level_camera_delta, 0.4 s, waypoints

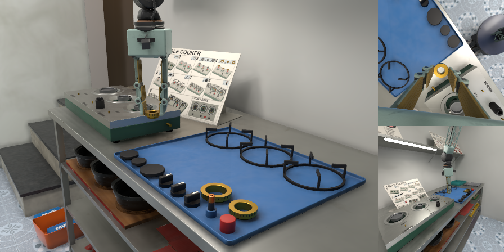R -116 292 1113, 1 100 -2, -98 1 20, 49. Base. Camera 427, 0 30 95, 100 0 0

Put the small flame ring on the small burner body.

R434481640502500501490 B500500500
